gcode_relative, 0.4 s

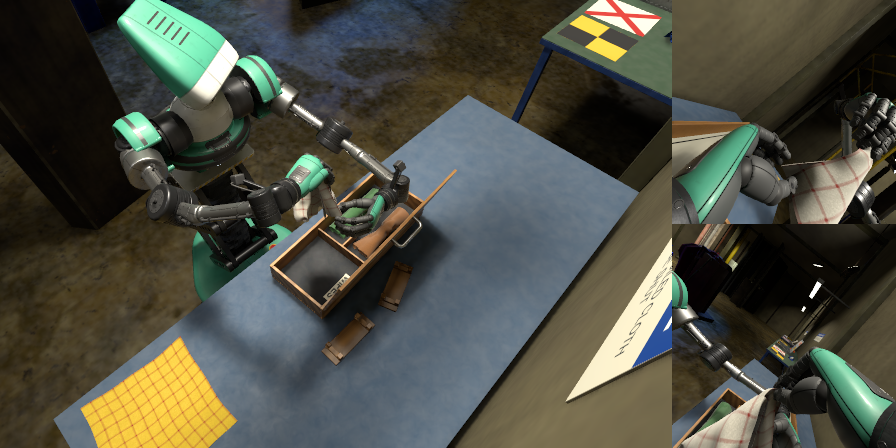R 543 26 1275, -12 56 -82, -18 80 57, 0, tips 17 43 125, 22 53 127, 5 44 123, -12 47 121, -28 49 109. L 602 48 1156, -59 -80 8, -81 58 -14, 25, tips 15 -27 124, 21 -67 126, 4 -68 125, -12 -68 121, -27 -70 109. Base. Camera 1064 -425 2069, -40 40 -82, 69 73 2

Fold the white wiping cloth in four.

T2 G91 G1 X0.5 Y-2.2 Z0.6 A0.0 B0.0 C0.0 S15.1
T2 M100 (thumb) 0.0 -5.3 -0.1
T2 M100 (index) 0.0 6.8 0.0
T2 M100 (middle) 0.0 3.6 0.2
T2 M100 (ring) 0.0 5.6 0.0
T2 M100 (little) 0.1 4.4 0.0
